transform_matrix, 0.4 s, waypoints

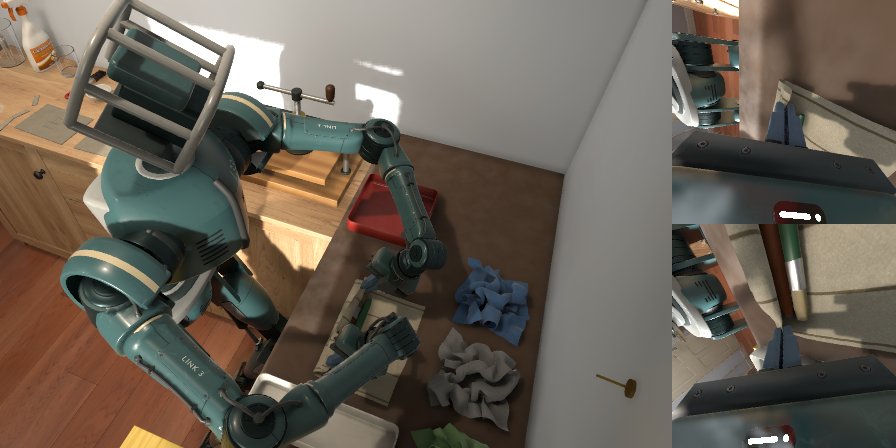R 374 -86 44, -58 -1 -82, 81 -7 -58, 2. L 385 121 42, -57 1 -82, 82 -7 -57, 2. Base. Camera 529 -540 1017, -21 63 -75, 95 33 1
right matrix: 0.049 0.814 -0.579 0.374 0.998 -0.066 -0.007 -0.086 -0.044 -0.577 -0.816 0.044; gripper: 0.002
left matrix: 0.064 0.821 -0.568 0.385 0.998 -0.070 0.011 0.121 -0.031 -0.567 -0.823 0.042; gripper: 0.002
base: 0.000 0.000 0.000

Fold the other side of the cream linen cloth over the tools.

right matrix: 0.050 0.814 -0.579 0.377 0.998 -0.066 -0.007 -0.086 -0.044 -0.577 -0.816 0.045; gripper: 0.024
left matrix: 0.063 0.821 -0.568 0.387 0.998 -0.070 0.011 0.121 -0.030 -0.567 -0.823 0.042; gripper: 0.024
